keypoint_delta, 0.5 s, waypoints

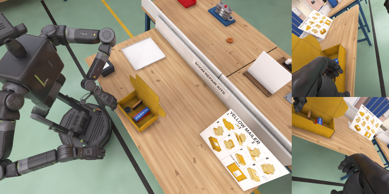R -281 1122 215, 1 100 3, 98 -2 20, 54, tips 15 13 124, 21 81 125, 4 82 126, -13 82 122, -27 84 109. L -232 1112 504, 0 100 0, -92 0 40, 47, tips 15 -16 125, 21 -78 126, 4 -78 126, -13 -78 122, -28 -80 109. Base. Camera 2060, 1 89 46, 100 -1 0

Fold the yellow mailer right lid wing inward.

R500501498495499499504499501t500500500m500500500r500500500l500501500 L500500498495500502503500498t500500500i500500500m500501500r500500500l500501500 B525440578
